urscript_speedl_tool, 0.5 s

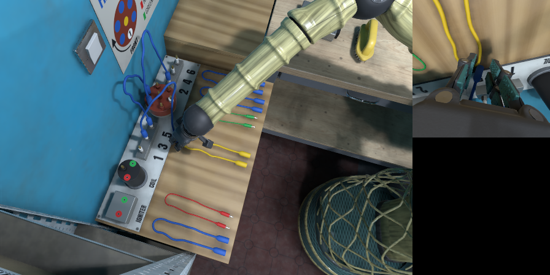R -73 913 339, -28 95 10, -72 -15 -68, 32. Camera 953, 2 93 36, 100 -2 0

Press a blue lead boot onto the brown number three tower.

speedl(in_tool([-0.011, -0.004, 0.020, 0.00, 0.00, 0.00]), a=5)
rq_move(183)
